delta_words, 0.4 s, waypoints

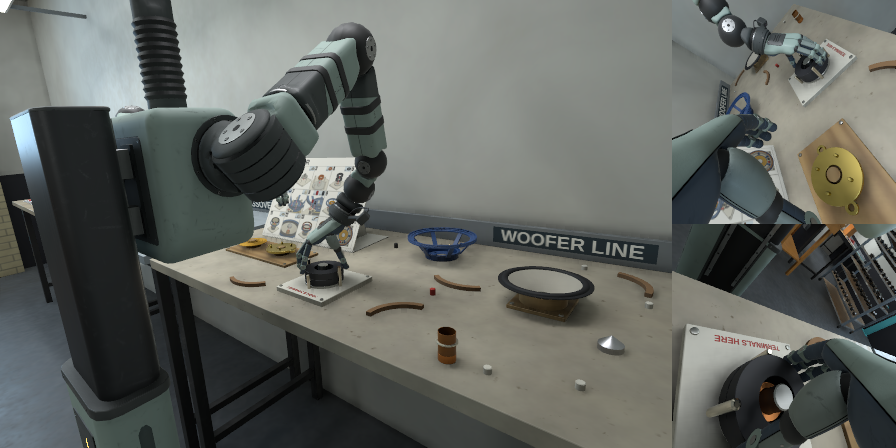R -51 303 837, 1 100 -2, -100 1 -3, 81, tips 12 -13 102, 18 87 105, 3 88 105, -11 85 103. L -219 192 1103, 1 100 -1, -84 1 54, 81, tips 13 21 98, 18 -101 97, 3 -101 99, -10 -100 96. Base. Camera 351, -2 23 97, 100 7 0

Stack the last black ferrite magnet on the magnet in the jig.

R right 2 up 13 near 1 cw 1t499493495i500510494m500510496r500512496 L right 8 down 26 near 4 tipnear 2 cw 17t500500499i500504502m500503502r500502501 B500500500
